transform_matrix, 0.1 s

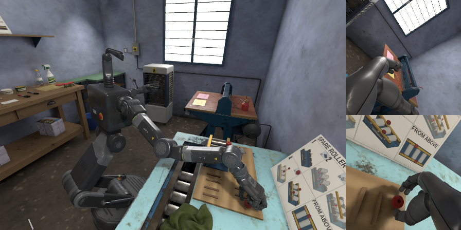R 143 -916 46, 0 0 -100, 17 -99 0, 42, tips 15 18 124, 24 75 126, 7 75 125, -10 40 66, -21 39 60. L 521 143 260, 65 -75 10, -76 -65 4, 96, tips 15 12 123, 21 -106 124, 4 -106 125, -13 -107 122, -28 -104 102. Base. Camera -423 -1007 651, 65 64 -42, 71 -71 3
right matrix: 0.986 0.166 -0.005 0.143 0.166 -0.986 -0.002 -0.916 -0.005 0.001 -1.000 0.046; gripper: 0.042; thumb: 0.015 0.018 0.124; index: 0.024 0.075 0.126; middle: 0.007 0.075 0.125; ring: -0.010 0.040 0.066; little: -0.021 0.039 0.060
left matrix: -0.034 -0.758 0.651 0.521 0.102 -0.651 -0.752 0.143 0.994 0.041 0.100 0.260; gripper: 0.096; thumb: 0.015 0.012 0.123; index: 0.021 -0.106 0.124; middle: 0.004 -0.106 0.125; ring: -0.013 -0.107 0.122; little: -0.028 -0.104 0.102
base: 0.000 0.000 0.000

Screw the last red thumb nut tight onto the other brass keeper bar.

right matrix: 0.986 0.166 -0.004 0.143 0.166 -0.986 -0.002 -0.915 -0.005 0.001 -1.000 0.036; middle: 0.007 0.076 0.125; little: -0.022 0.039 0.060
left matrix: -0.034 -0.758 0.651 0.521 0.103 -0.651 -0.752 0.143 0.994 0.042 0.100 0.260
base: 0.000 0.000 0.001
